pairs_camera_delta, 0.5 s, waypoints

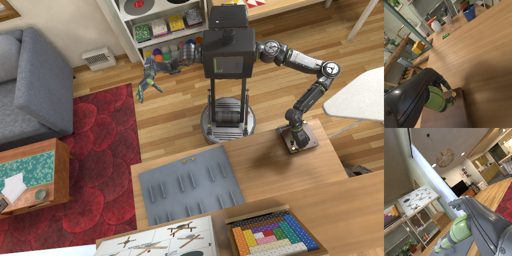R -215 -178 1229, 55 77 -33, -82 40 -41, 96, tips 15 -12 123, 21 106 124, 4 106 125, -13 107 122, -28 104 102. L 578 104 1293, 13 40 91, -50 -76 41, 10, tips 15 -30 125, 16 -65 126, 6 -44 74, -10 -40 66, -21 -39 59. Base. Camera 2226, -14 -40 -91

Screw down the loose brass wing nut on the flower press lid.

R: position x=-1 y=+2 z=+0 | L: position x=+0 y=+2 z=+1 rotation rx=-6.3 ry=-18.8 rz=-43.1 grip=-1 thumb thumb_x=+0 thumb_y=+0 thumb_z=+0 index index_x=+0 index_y=+0 index_z=+0 middle middle_x=+0 middle_y=+0 middle_z=+0 ring ring_x=+0 ring_y=+0 ring_z=+0 little little_x=-1 little_y=+0 little_z=-1 | base forward=+0 left=+0 turn_left=+0.0
